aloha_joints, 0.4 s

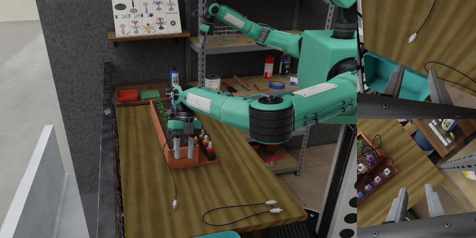R joints 79 70 -51 97 76 -105 32, 589 -524 1204, 29 -11 -95, -21 -98 5, 30. L joints 91 41 -99 96 76 -100 -7, 619 293 1001, 2 39 -92, -87 -44 -20, 40. Torso joints 685. Base. Camera 535 1141 1569, 10 -89 -45, -99 -10 -2
[1.595, 0.724, -1.733, 1.678, 1.327, -1.739, -0.114, 0.36, 1.379, 1.224, -0.898, 1.687, 1.329, -1.834, 0.553, 0.27, 0.685, 0.000, 0.000, 0.000]

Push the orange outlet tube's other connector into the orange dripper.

[1.518, 0.621, -1.893, 1.497, 1.231, -1.739, -0.357, 0.36, 1.388, 1.220, -0.896, 1.684, 1.329, -1.844, 0.552, 0.27, 0.681, 0.000, 0.000, 0.000]
